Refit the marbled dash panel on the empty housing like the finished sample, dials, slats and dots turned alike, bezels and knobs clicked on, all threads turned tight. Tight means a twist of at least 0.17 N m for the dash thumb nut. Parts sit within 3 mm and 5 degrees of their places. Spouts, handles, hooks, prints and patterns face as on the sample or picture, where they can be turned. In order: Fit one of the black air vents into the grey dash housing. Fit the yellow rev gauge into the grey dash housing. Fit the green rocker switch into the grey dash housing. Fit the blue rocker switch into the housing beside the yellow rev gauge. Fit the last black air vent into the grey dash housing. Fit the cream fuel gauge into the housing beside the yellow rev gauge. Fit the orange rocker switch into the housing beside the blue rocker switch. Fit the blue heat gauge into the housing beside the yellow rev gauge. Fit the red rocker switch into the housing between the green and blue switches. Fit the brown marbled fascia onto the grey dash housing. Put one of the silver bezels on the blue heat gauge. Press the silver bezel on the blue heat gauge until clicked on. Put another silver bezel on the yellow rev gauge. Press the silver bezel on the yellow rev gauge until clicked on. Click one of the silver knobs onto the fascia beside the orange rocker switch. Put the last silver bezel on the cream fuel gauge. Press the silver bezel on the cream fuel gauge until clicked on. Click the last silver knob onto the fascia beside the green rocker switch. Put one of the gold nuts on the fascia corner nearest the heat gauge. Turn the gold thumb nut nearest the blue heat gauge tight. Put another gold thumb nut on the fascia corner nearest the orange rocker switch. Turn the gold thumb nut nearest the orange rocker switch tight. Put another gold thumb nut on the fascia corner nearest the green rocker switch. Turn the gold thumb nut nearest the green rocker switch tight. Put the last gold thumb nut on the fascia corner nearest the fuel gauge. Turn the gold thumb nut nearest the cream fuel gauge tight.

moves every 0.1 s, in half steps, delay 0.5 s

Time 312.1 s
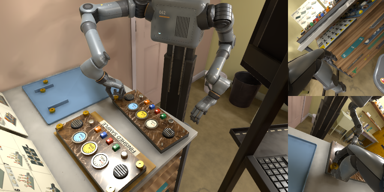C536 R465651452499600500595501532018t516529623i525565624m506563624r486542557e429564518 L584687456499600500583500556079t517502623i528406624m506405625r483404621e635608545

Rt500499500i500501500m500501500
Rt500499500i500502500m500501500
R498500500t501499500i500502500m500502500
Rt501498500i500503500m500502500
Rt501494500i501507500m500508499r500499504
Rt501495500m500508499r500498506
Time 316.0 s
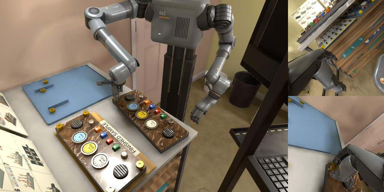C536 R466651453501600499481501598023t517525623i525566625m506563625r487540567e439565500 L584687456499600500583500556079t517502623i528406624m506405625r483404621e635609545

R502500502500578498500t510535484r500500497e478496536
R502502502500572500500t511536484m500483492r500500497
R500502500500564500500
R500502500500552500500t514536484i499484494r500501498
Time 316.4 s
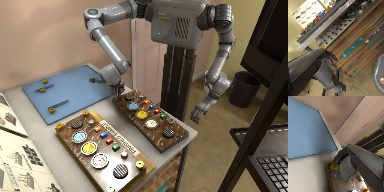C536 R466651453500600499524501597017t513529622i525564624m506561623r487540563e438567503 L584687456499600501583500556079t517502623i528406624m506405625r483404621e635609545

R500502500498540500500
R500502500498524500500t517536484m500482491r500501498
hold
hold
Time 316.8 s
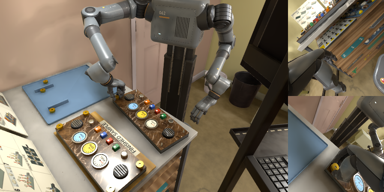C536 R466651453499600500571501570016t510529622i525562624m506562624r487540559e433566509 L584687456499600500583500556079t517502623i528406624m506405625r483404621e635609545

R500500500500502500500t513528490i499488496m500486494r500501500
R500498502t505510498i500496499m500495498
Rt500499500i500501500m500501500r500500501
Rt500499500i500501500m500501500r500499500
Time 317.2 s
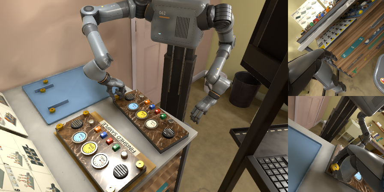C536 R466651453500600499586501551016t509529622i525561624m506562624r487542557e430566515 L584687456499600500583500556079t517502623i528406624m506405625r483404621e635609545

R500496500t501499500i500502500m500501500
R500490500t501499500i500502500m500502500e500490498
R500480500t502495500i501506500m500505500r500500502e497482503
R500470500t506494500i501507500m500506500r500499505
R500466500t506496501i500505500r500498506
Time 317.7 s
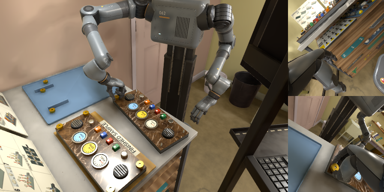C536 R466651454500600500586500551018t508528622i525562624m506563624r486542557e430566516 L584687456499600500583500556079t517502623i528406624m506405625r483404621e635609545

R500466500t505499501r500499506
R500480500t503501501r500500505
R500492500
hold
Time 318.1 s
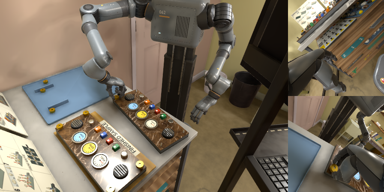C536 R466649454500600499586501551024t509525622i525566624m506566624r487541557e430564516 L584687456499600500583500556079t517502623i528406624m506405625r483404621e635608545

Rr500500501
hold
Re498524508
Re496548520
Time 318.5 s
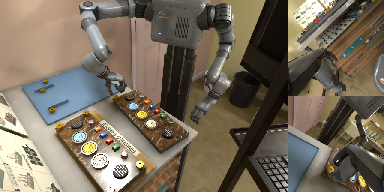C536 R466642454500600499586501551033t515522623i526571624m506571625r487540565e429562517 L584687456499600500583500556079t517502623i528406624m506405625r483404621e635609545

Re500564520
Re504568519
Re508568518
Re513570515
R500500500e517570514
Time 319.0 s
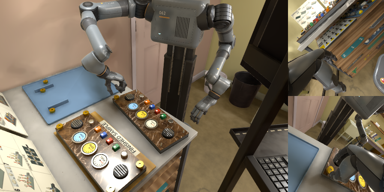C536 R466642454500600499586501551032t516522624i526571624m506571625r487540567e429563518 L584687456499600500583500556079t517502623i528406624m506405625r483404621e635609545

Re524572511
Re531574509
R498500500e538572506
Re543572501
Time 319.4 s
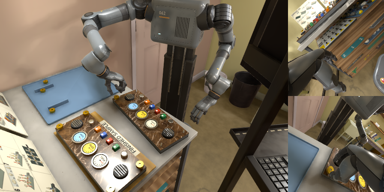C536 R466642454500600499586500551032t516522624i526571624m506571625r487540567e430577522 L584687456500600500583500556079t517502623i528406624m506405625r483404621e635609545

R500502500e546566498
R500502502e533542499
Re513516499
hold
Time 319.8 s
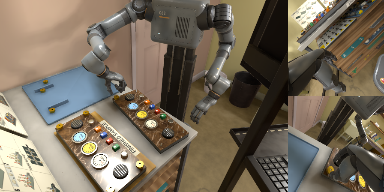C536 R466642454500600499586500551032t516522624i526571624m506571625r487540567e435593525 L584687456500600500583500556079t517502623i528406624m506405625r483404621e635609545

hold
hold
R500494498500510500500i500501500e490488506
R500488498500518500500e479476514
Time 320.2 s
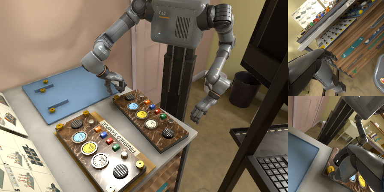C536 R466642454500600499586500551032t516522624i526571624m506571625r487540567e443606525 L584687456499600500583500556079t517502623i528406624m506405625r483404621e635609545

R500488500500530500500e470470524
R500492502500540500500e466466533
R500496502500550500500e470472544
R500498500500556500500
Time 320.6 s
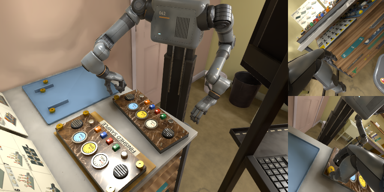C536 R466642454500600499586501551032t516522624i526571624m506571625r487540567e443606525 L584687456499600500583500556079t517502623i528406624m506405625r483404621e635609545

R502498500498554498500
R500498500498548498500
R498500502500540500500
R500500500500532500500
